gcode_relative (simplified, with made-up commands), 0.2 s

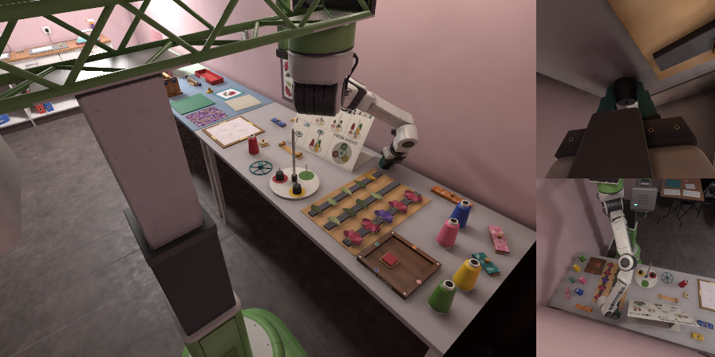R 901 144 22, 20 42 -88, -90 43 0, 37. Base. Camera -144 -501 851, 41 67 -61, 82 -57 -8

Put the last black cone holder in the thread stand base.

G91 G1 X0.2 Y0.0 Z14.4 A0.0 B0.0 C0.5 S28.2
